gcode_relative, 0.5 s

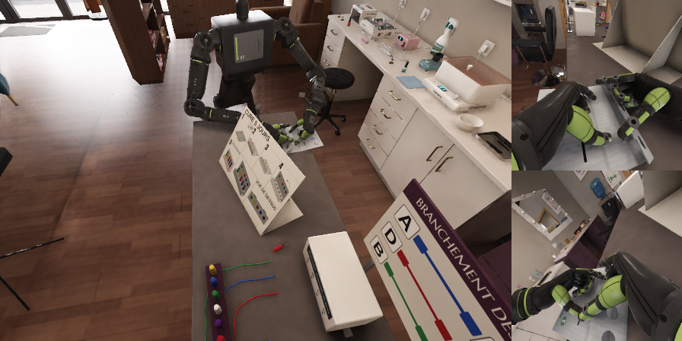R 528 32 48, 20 95 -22, 98 -21 0, 72, tips 17 -12 123, 15 106 124, 6 44 75, -10 40 66, -21 39 60. L 529 54 15, -13 -64 -76, -98 21 0, 53, tips 15 0 124, 15 -92 125, 6 -43 74, -10 -40 66, -22 -39 60. Base. Camera 1287 -508 842, -59 27 -76, 42 91 0

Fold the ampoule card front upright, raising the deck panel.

T1 G91 G1 X1.6 Y3.3 Z-1.7 A1.1 B0.0 C-0.1 S72.0
T1 M100 (thumb) -1.3 0.2 -0.4
T1 M100 (middle) -0.1 0.1 -1.2
T2 G91 G1 X8.8 Y30.7 Z25.9 A3.8 B-0.9 C0.0 S48.4
T2 M100 (thumb) -0.7 6.4 1.6
T2 M100 (index) 0.3 -8.3 -0.5
M100 (base) 0.1 -0.1 0.0
